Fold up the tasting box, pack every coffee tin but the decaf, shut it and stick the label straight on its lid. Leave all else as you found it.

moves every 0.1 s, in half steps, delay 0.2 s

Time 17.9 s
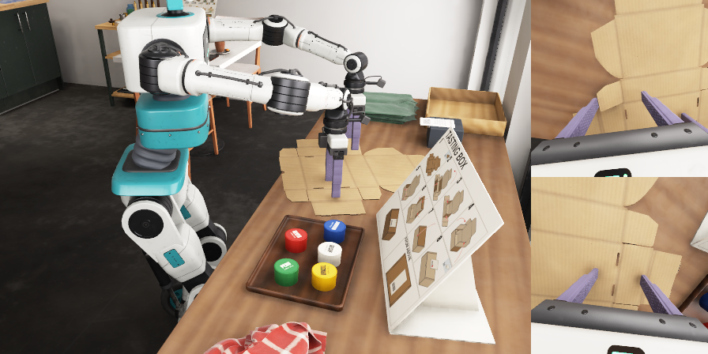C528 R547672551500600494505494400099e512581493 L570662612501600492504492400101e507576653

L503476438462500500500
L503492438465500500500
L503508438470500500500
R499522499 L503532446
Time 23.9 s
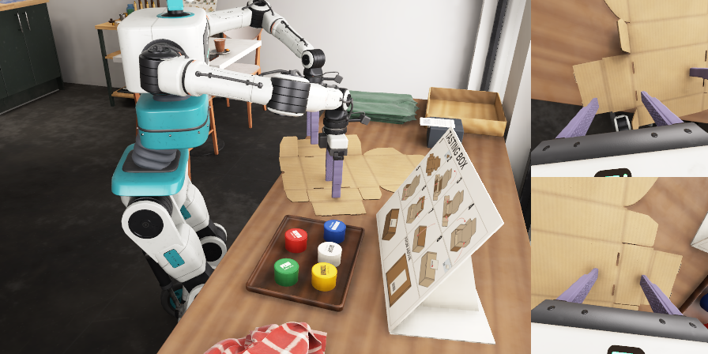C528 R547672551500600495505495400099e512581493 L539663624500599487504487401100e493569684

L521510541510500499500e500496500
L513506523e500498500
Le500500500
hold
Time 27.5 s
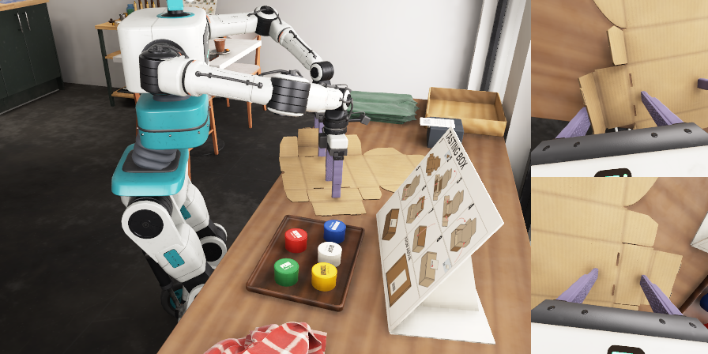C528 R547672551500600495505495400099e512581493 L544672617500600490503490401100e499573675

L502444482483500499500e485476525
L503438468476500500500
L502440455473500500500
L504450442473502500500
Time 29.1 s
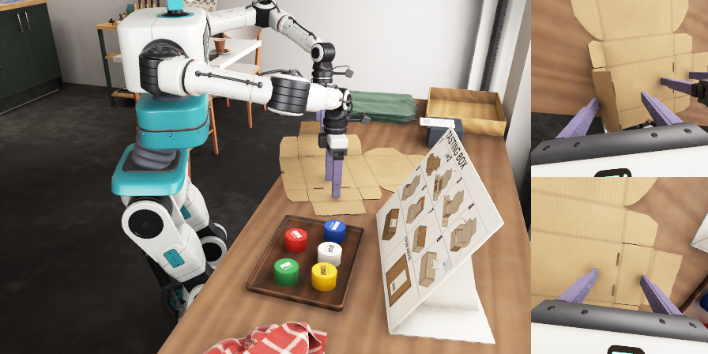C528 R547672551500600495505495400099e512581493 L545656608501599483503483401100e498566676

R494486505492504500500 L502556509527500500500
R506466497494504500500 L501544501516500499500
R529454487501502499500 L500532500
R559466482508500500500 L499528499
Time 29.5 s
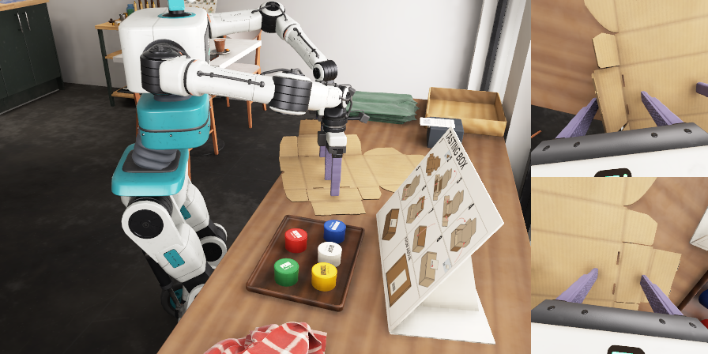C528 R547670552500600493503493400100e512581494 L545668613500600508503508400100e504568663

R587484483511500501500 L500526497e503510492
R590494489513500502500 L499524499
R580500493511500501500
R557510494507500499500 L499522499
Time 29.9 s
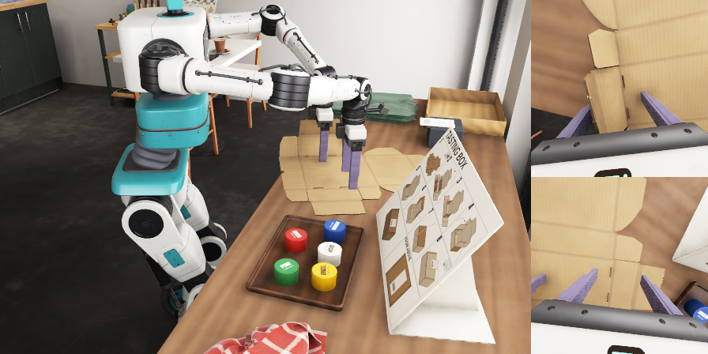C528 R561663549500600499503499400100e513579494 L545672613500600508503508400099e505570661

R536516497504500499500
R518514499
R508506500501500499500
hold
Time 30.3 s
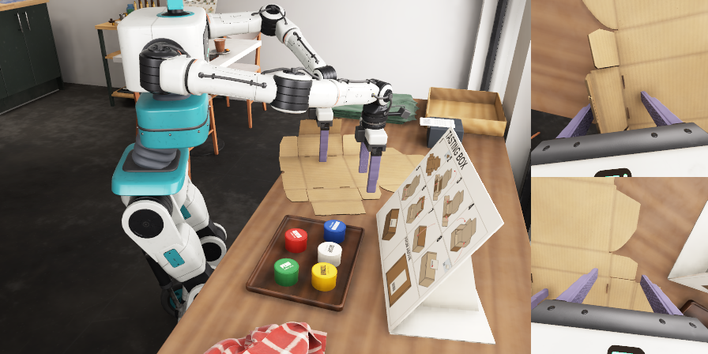C528 R572665548499600505503505400100e514582500 L545672613500600506503506400099e505570662

hold
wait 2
R503504500
R506506500
hold
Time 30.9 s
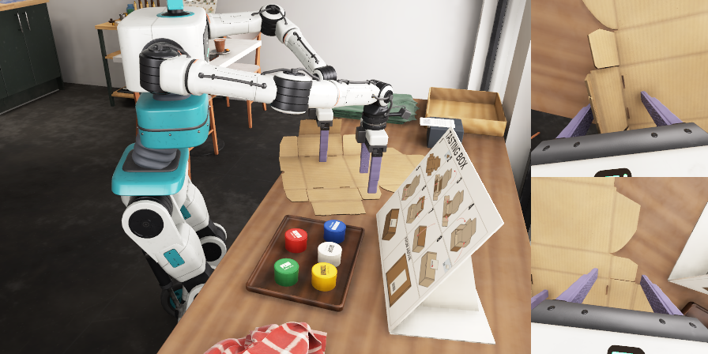C528 R572665548500600505503505400100e514582500 L545672613500600506503506400099e505570662

L499522499
hold
hold
hold
hold
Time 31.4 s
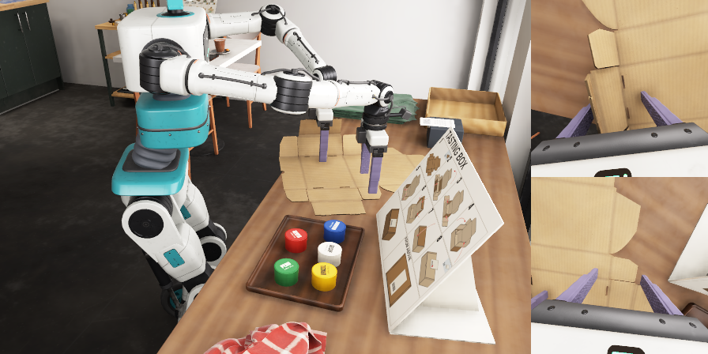C528 R572665548500600505503505400100e514583500 L545672613500600506503506400099e505570662

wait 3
R506522497500498500500
R509540498
R507540502e502514514
R505530506e503508516
R504518510
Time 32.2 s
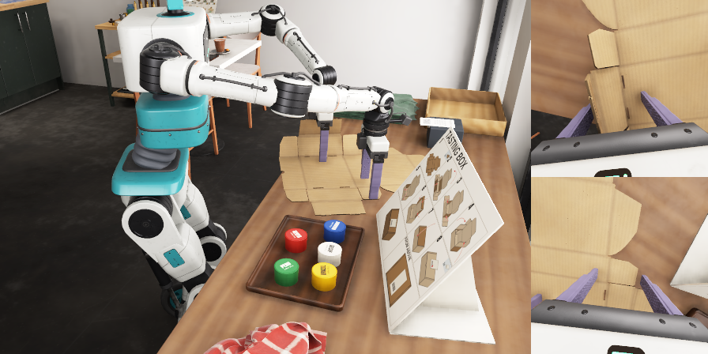C528 R573670547500600505504505400100e514585501 L545672613500600506503506400099e505570662

R502510511
R501508516
R501506518
R501494516504498502500
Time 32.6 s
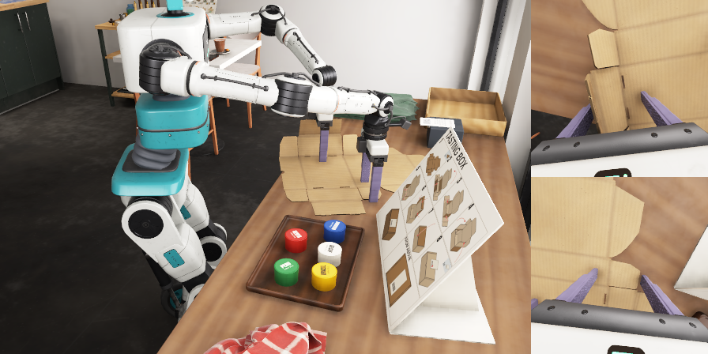C528 R574673548500600504503503400101e514586504 L545672613500600506503506400099e505571662

R499480511
R501466516508500500500
R500460521510500499500
R500460527508500500500
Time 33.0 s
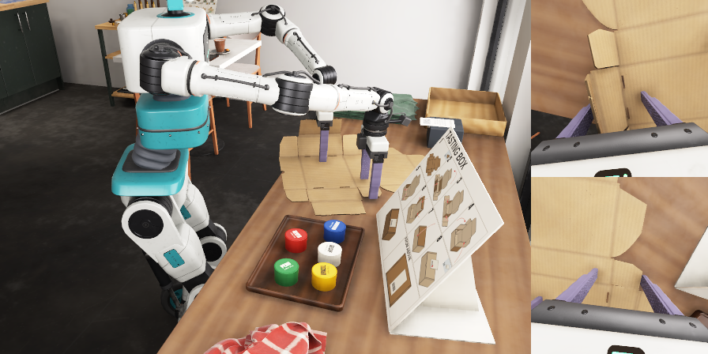C528 R573670550500600504504504400101e515585505 L545672613500600506503506400099e505571662

R500462533510498502500
R499460541521498502500
R498458548532500503500
R499466555537500502500e493500471
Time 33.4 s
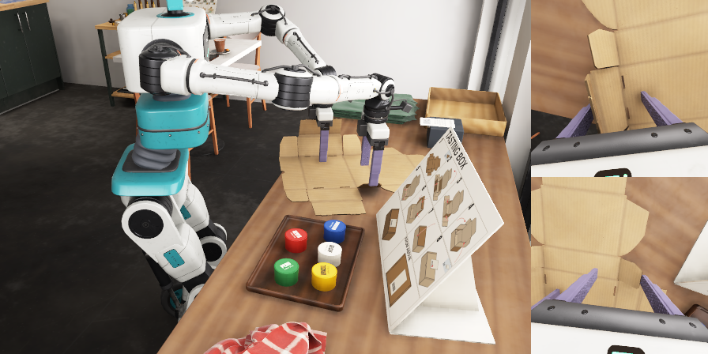C528 R573659555500599512504512401101e515581502 L545672613500600506503506400099e505571662

R497476557537500502500
R497490559532498503500
R499506558527500503500
R499530552517500501500
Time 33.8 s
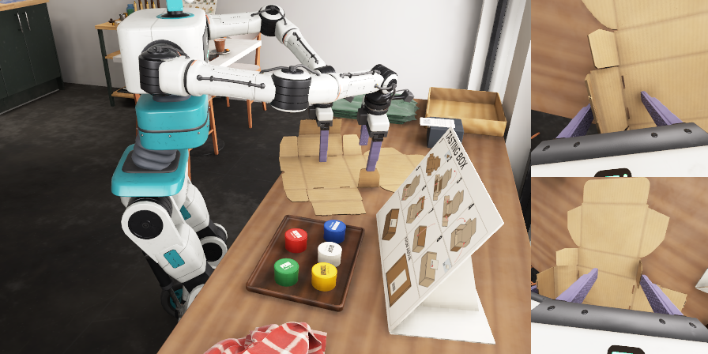C528 R573651565499594533504533406100e514581498 L545672613500600506503506400099e505571662

R498548534
R495530486497500500500
R484514428487500501500
R455512403477500499500e480472424
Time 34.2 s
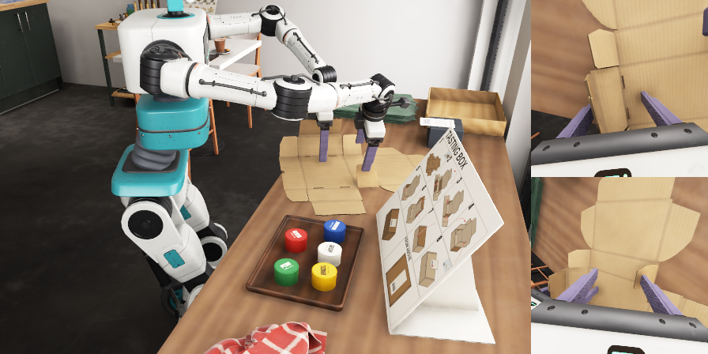C528 R572657573498591541504541409100e514586501 L545672613500600506503506400099e505571662

R430520405469500498500
R430524402470500500500
R443526395474500502500
R455526400479500500500
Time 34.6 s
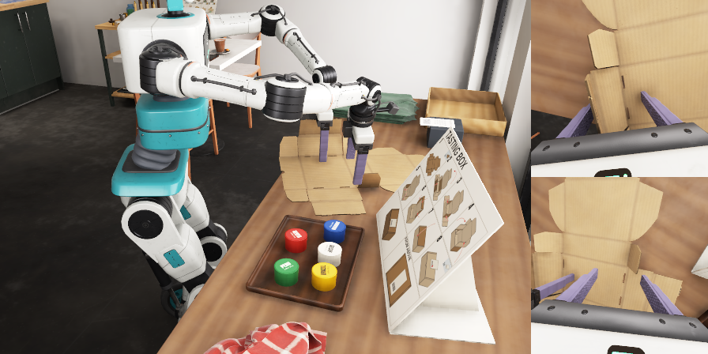C528 R559660550500598521504521402100e508581483 L545672613500600506503506400099e505571662

R463522412483500502500
R472516431486500502500
R480514448489500502500e484490479
R490508471
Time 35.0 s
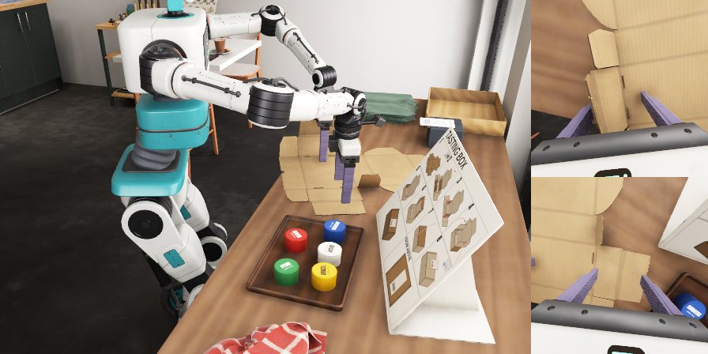C528 R551664532500600509504509400100e502580473 L545672613500600506503506400099e505571662

R498506491
R500506500499500501500
hold
hold
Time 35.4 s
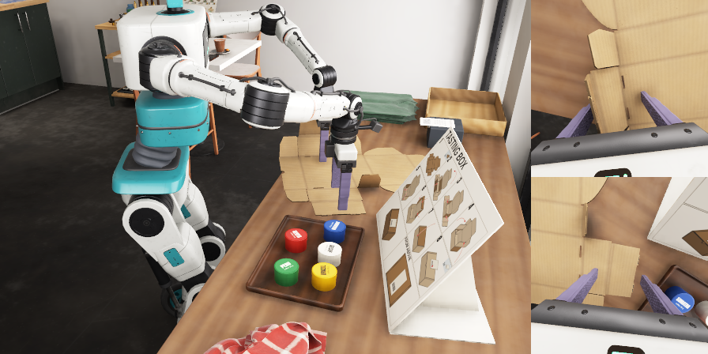C528 R548666527500600505504505400100e500579470 L545672613500600506503506400099e505570661

hold
hold
R504520502
R503536503
R501538504
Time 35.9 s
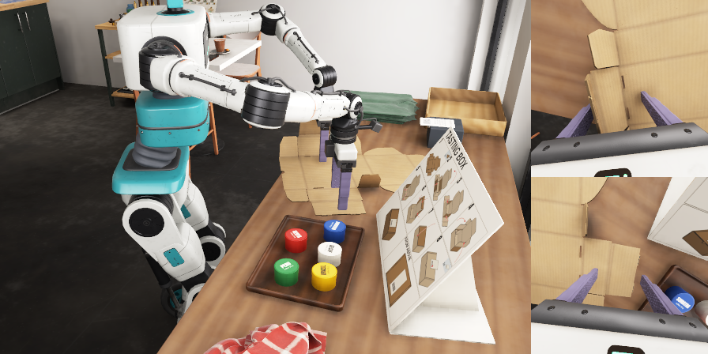C528 R548667528500600505504505400100e500580471 L545672613500600506503506400099e505570661

R503530506
R501518510
R501508513
R502508517
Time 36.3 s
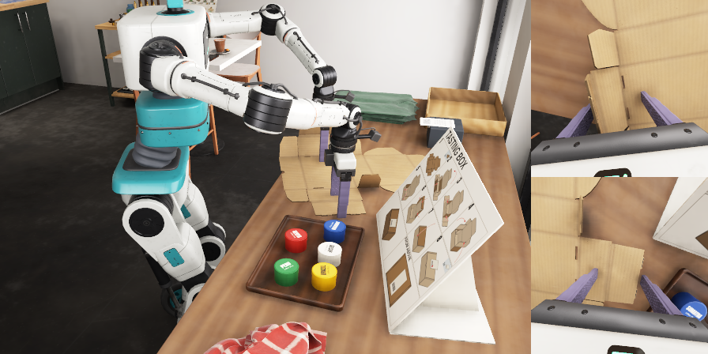C528 R548673528500600504504504400100e501582472 L545672613500600506503506400099e505570661

R501506518
R501494516506498500500
R501480513508498500500
R501464516508500500500
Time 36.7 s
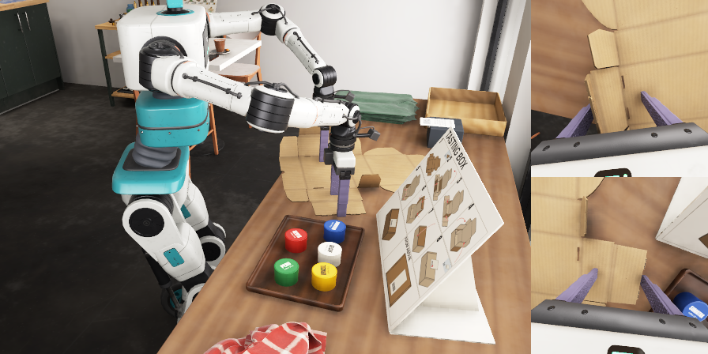C528 R548673530500600503504503400101e502583474 L545672613500600506503506400099e505570661

R500458521508500500500
R500458527508500500500
R501460534511500501500
R501458545523500501500e495488491
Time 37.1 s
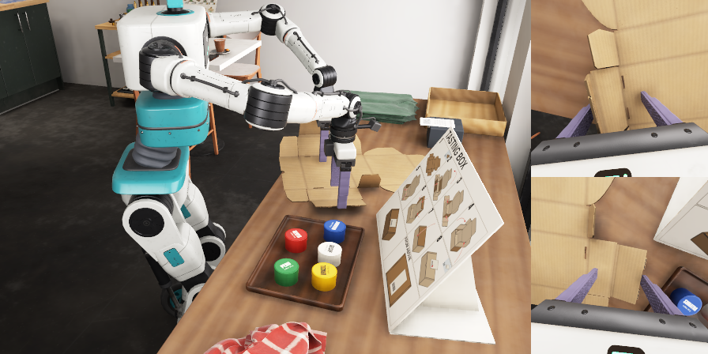C528 R548664532500600506504506400101e501580472 L545672613500600506503506400099e505570661

R500456557534498502500e487494482
R498466564540498502500e484504479
R498480566542498502500
R498498564540500502500
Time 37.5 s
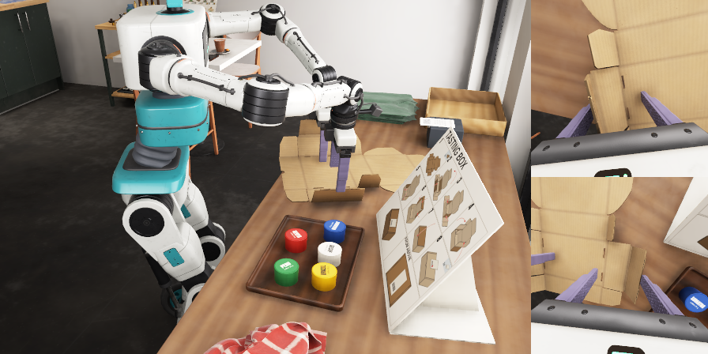C528 R548655539499598521504521402101e500577470 L545672613500600506503506400099e505570661

R499514555532500503500
R500530527520500501500
R503536503508500500500
R504544486489500499500
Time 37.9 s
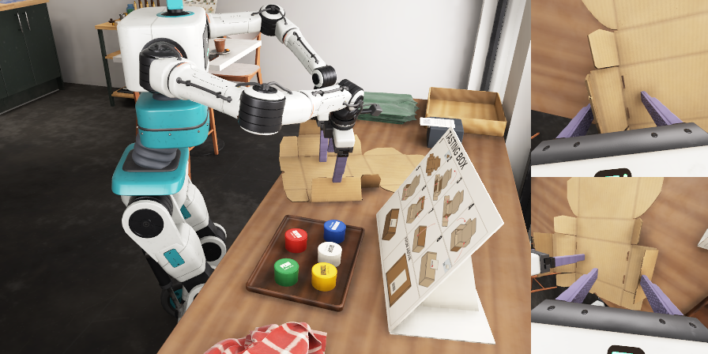C528 R547654551498590543504543410100e498581468 L545672613500600506503506400099e505570662

R504554480472500499500
R502556482466500498500
R502554485465500500500
R502550493467500500500
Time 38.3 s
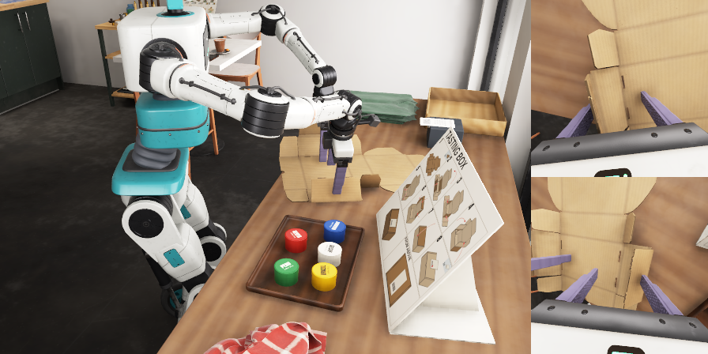C528 R548664548499596528504528404100e501583473 L545672613500600506503506400099e505570662

R501538501475500499500
R501512507
R502482511e501488501
R503456519513500499500e492476483
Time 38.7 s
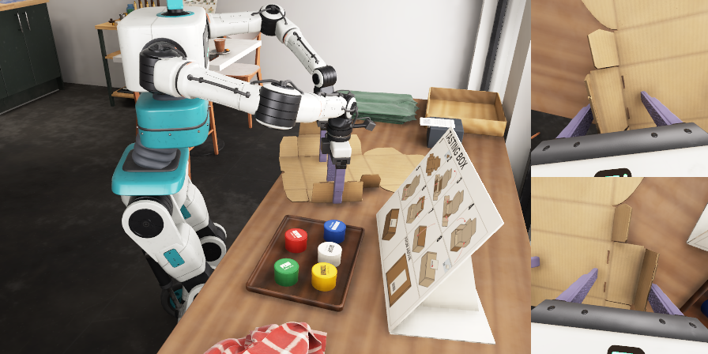C528 R547671546499600508504508400101e507583481 L545672613500600506503506400099e505570662

R503440527521500500500
R502436541527500500500
R500436554530498500500
R501448567531498502500
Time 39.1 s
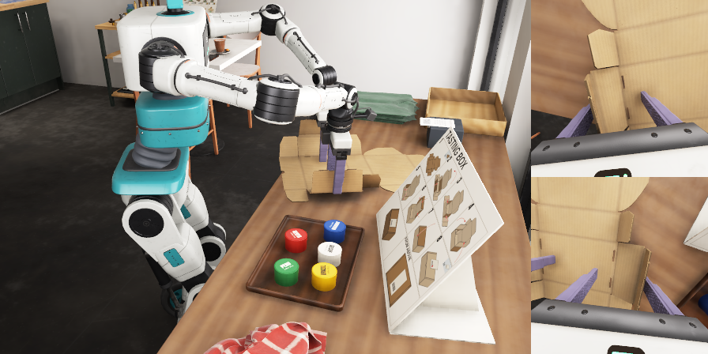C528 R547661548499599517504517401101e505580478 L545672613500600506503506400099e505570661

R501464572528500501500
R501484569523500501500
R498502551514498501500
R485516492496498498500
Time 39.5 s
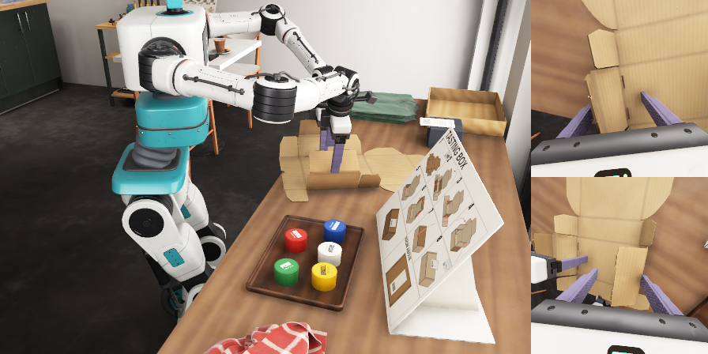C528 R547650560499594533503533406100e505579477 L545672613501600506503506400099e505570661

R463528436477500499500e484486474
R433546417472500501500e478482464
R419554428472500501500e478494466
R416550449477500502500e483508478
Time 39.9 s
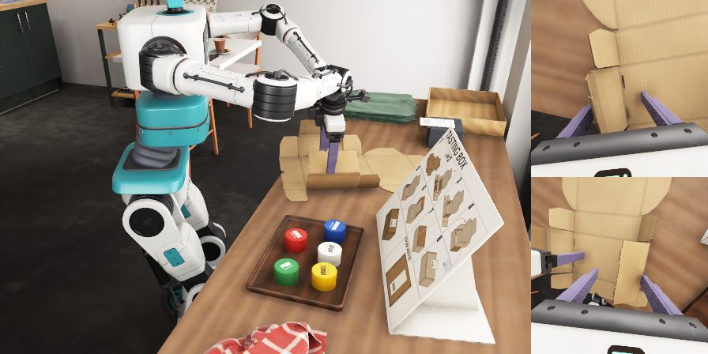C528 R542652555500597524504524403100e504577476 L545672612500600506503506400099e505570662

R425542468483500499500e488504484
R439536483487500498500e496508496
R456526494490500495500
R477516499
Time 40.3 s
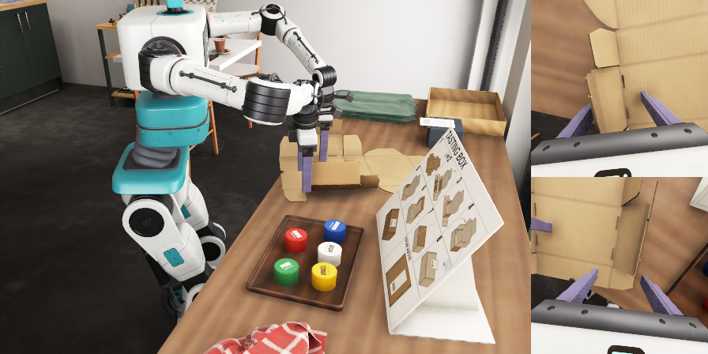C528 R524663545502600508505508400100e500577471 L545672612500600506503506400099e505570661

R494506500
hold
hold
hold
hold
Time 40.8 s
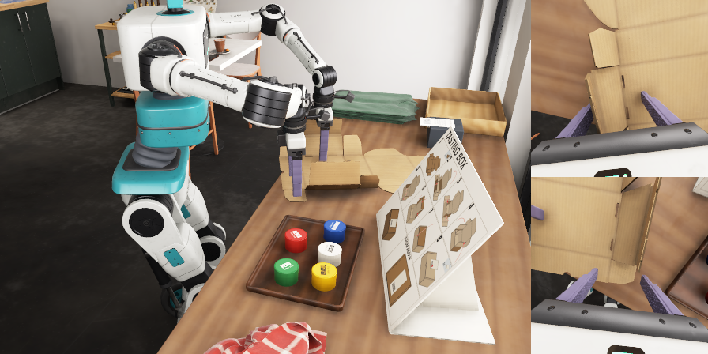C528 R520665545504600505505505400100e500579471 L545672612500600506503506400099e505570661

hold
R497522500500502500500
R491540502500504500500
R494540505
R501530507
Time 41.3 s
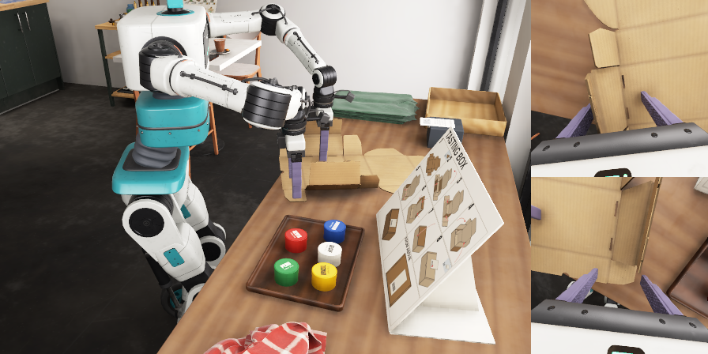C528 R518669545504600505503505400100e501581471 L545672612500600506503506400099e505570661

R502518509
R501510513
R502508517
R502506520
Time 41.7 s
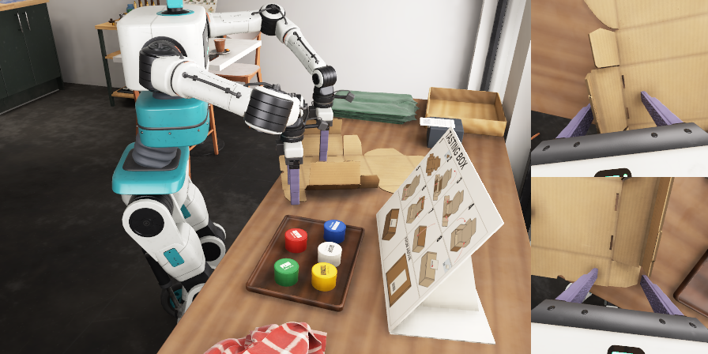C528 R518673546504600503503503400101e501583473 L545672612500600506503506400099e505570661

R501494516506500500500
R501480513508500500500
R501466516
R502458520508500500500e498478491
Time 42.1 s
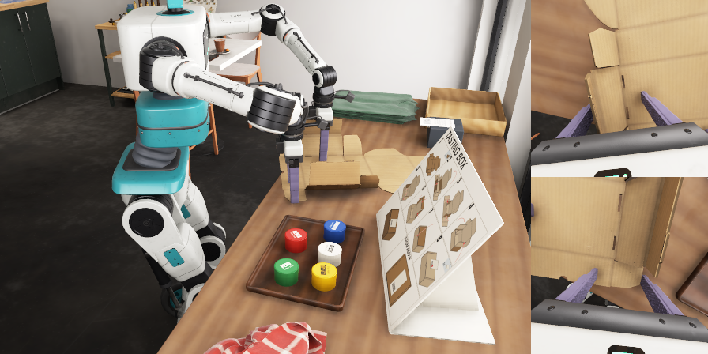C528 R518672548504600504503503400101e503583475 L545672612500600506502506400099e505570661

R502458526510500499500e500476497
R503460530511498501500
R501458540523498501500
R501456548533498500500
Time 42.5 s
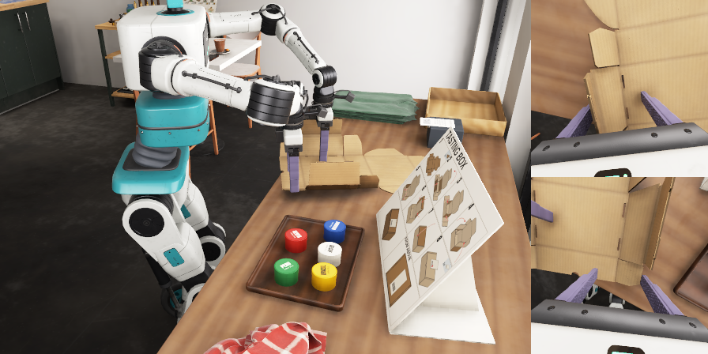C528 R518662551503600508503508400101e502578474 L545672612500600506502506400099e505570661

R500462554538498500500
R501474558538498500500
R501490561534498502500
R500506559528498501500
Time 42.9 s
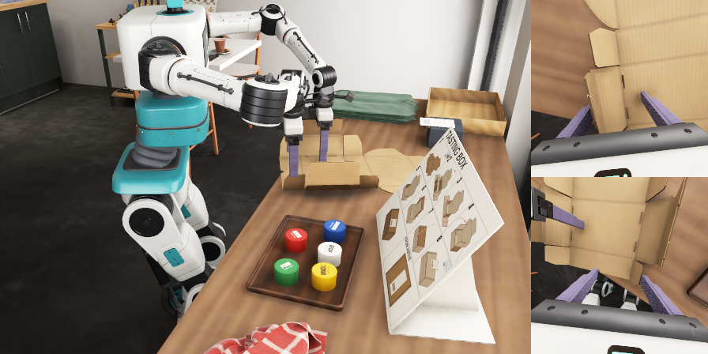C528 R518652561503595530504530405100e498578468 L545672612501600506502506400099e505570661

R500530554518500499500
R502550538506502497485
R507536510494502487500
R508524476480504472460
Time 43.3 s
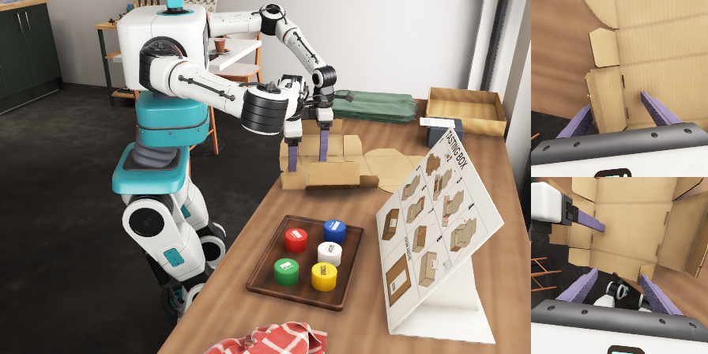C528 R517655571503591541504541409100e499582470 L545672612500600506502506400099e505570661

R511524452469508460460e513494518
R514524444464510454460e521502532
R517522444464510454476e525514545
R515518448467510457481
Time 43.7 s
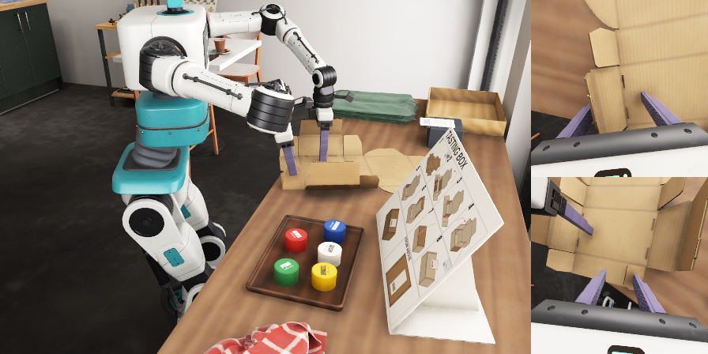C528 R519661565525594524507523403051e502583474 L545672612500600506503506400099e505570661

R513514455471508465500
R510510467476506471476
R507508480485504484500
R503504494
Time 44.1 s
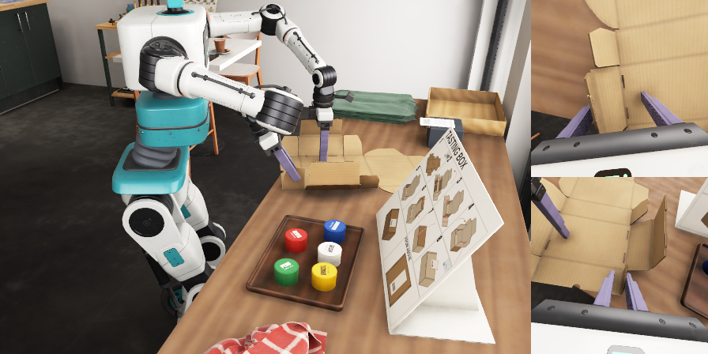C528 R522665553556583498503495400004e508589486 L545672612500600506503506400099e505570661

hold
hold
hold
R510502496498500518500
R516500497498500540500 L499516501
